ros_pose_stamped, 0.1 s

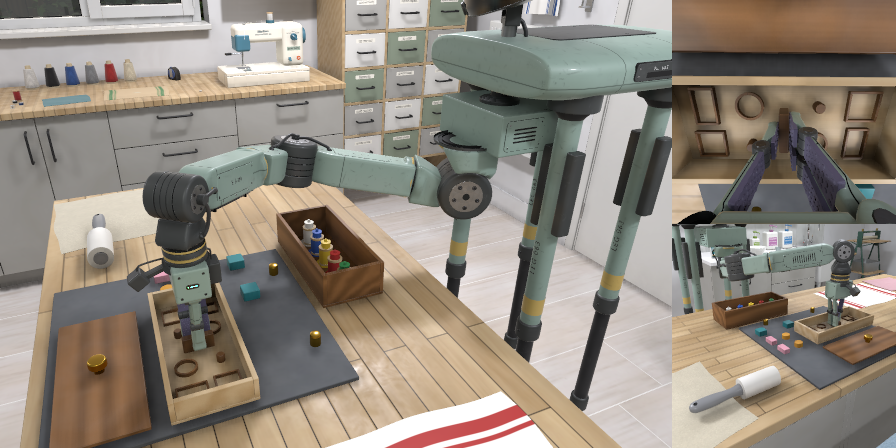R 815 134 44, 0 0 -100, 0 -100 0, 12. Base. Camera 871 841 585, -35 -82 -45, -92 39 0
pose: {position: {x: 0.8146, y: 0.1342, z: 0.0443}, orientation: {x: 1.000, y: 0.001, z: 0.000, w: 0.002}}
gripper: {position: 0.0117}
base: {forward: 0.0000, left: 0.0000, turn_left: 0.000}

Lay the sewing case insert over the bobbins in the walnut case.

pose: {position: {x: 0.8133, y: 0.1337, z: 0.0533}, orientation: {x: 1.000, y: 0.002, z: 0.000, w: 0.002}}
gripper: {position: 0.0067}
base: {forward: -0.0002, left: 0.0001, turn_left: 0.000}
